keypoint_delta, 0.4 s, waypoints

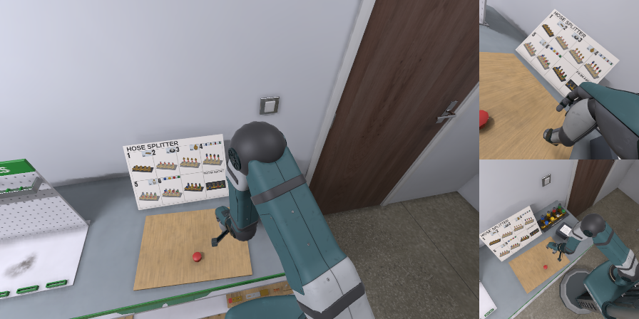R -72 829 432, -14 99 4, -37 -8 93, 27, tips 16 18 124, 15 76 126, 7 44 74. Base. Camera 928, 0 73 69, 100 0 0

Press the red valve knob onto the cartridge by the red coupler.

R411511415500498498485499480t500500500i500499500m500500500 B500500500
